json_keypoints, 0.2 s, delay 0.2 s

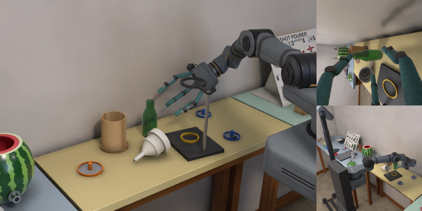R 736 -2 116, 24 81 -53, 69 -53 -49, 104. Base. Camera -462 985 813, 72 -56 -41, -61 -79 3
{"arm": {"points": [706.9, -99.2, 179.8, 693.5, 31.0, 146.7, 779.2, -34.6, 85.7]}, "base": [0.0, 0.0, 0.000]}

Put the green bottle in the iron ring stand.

{"arm": {"points": [713.2, -75.5, 166.8, 710.2, 56.7, 145.6, 771.7, -8.3, 66.8]}, "base": [0.0, -0.1, 0.000]}
